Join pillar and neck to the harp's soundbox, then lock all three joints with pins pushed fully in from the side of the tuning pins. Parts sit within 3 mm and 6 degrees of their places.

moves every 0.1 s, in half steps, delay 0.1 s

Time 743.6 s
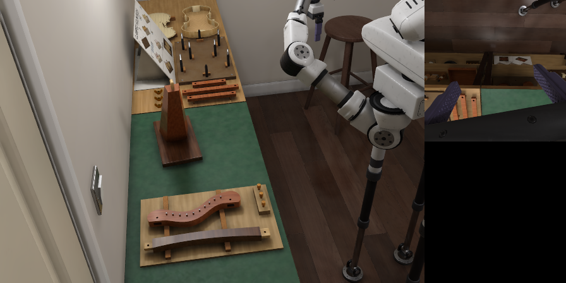C538 R578710675500600500535500406110e555693599

hold
R500506500
R500518500e500518500
R500532500e502534499
R500536500e502538501
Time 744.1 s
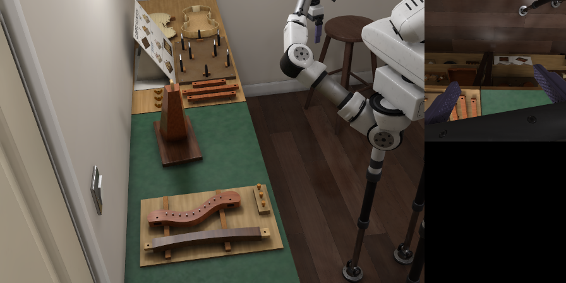C538 R578714675500600500535500406110e555697599

R500526500e501528502
hold
hold
hold
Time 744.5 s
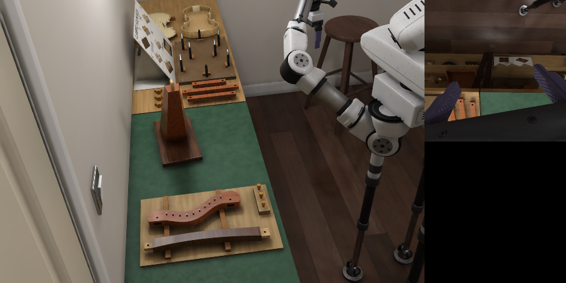C538 R578717675500600500535500406110e555701599

R500502500
hold
R497502497500500500460
R488504481500500500460
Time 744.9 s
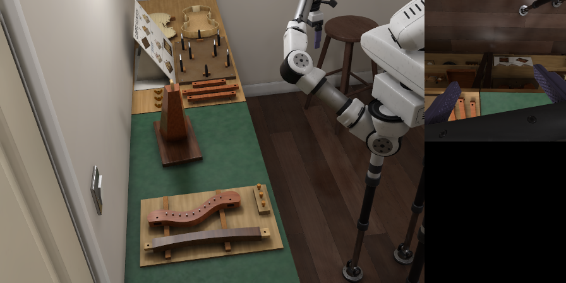C538 R578718675500600500535500406110e555701599

R478508461500500500460
R463514436500500500460
R453518418500502500463e457516417
R448520409e459516403
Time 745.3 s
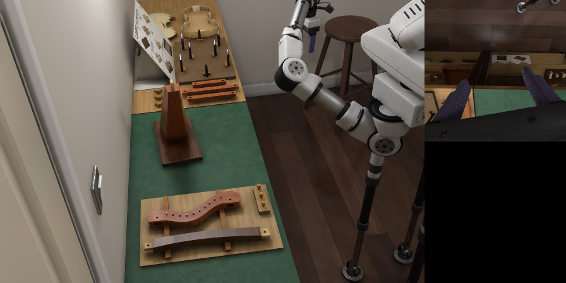C538 R571720662500600501534501406064e548704586

R448518407498504499500e466518404
R445518405498506499500e470522405
R445520405498506501500e477522400
R445520405500506500500e485520398
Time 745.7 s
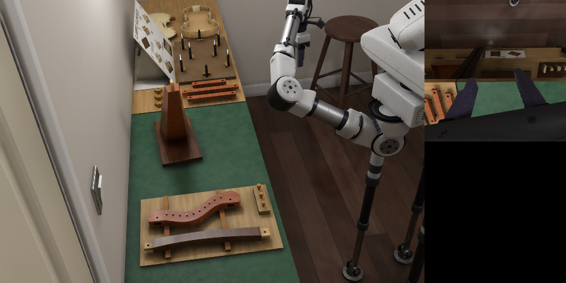C538 R559725642500600500531500405056e541708564

R446520407499506498500e494518400
R446520407498506499500e509504393
R448518407498506501500e527484386
R448518407500506500500e531492391
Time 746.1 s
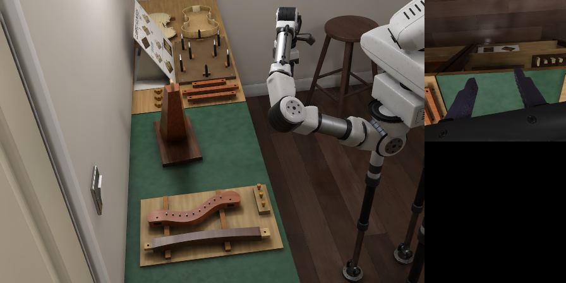C538 R548729621500600500526500404056e543709540

R446520407500506500500e533500399
R444522408498506501500e532508409
R446520407498506501500e539504414
R448520407500506500500e541506419
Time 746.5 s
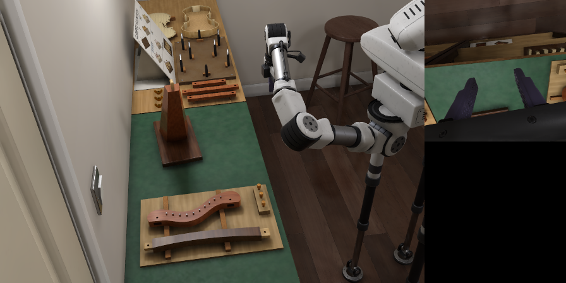C538 R538733603500600500522500403056e548710524

R448520407500506500500e547502426
R446522407498506501500e546504435
R446520407498506501500e540512443
R446520407500506500500e543504448
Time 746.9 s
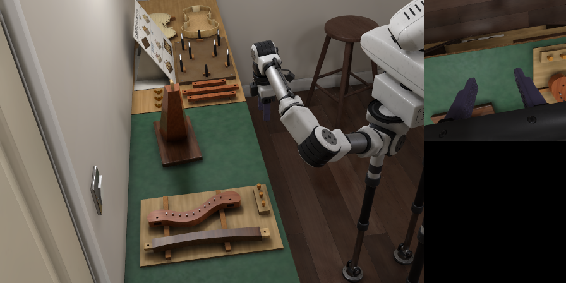C538 R526737583500600500518500402056e558711507

R446522407500506500500e539510453
R446522407498506501500e532516459
R446524407500506500500e536502467
R447524409500506500500e533500472
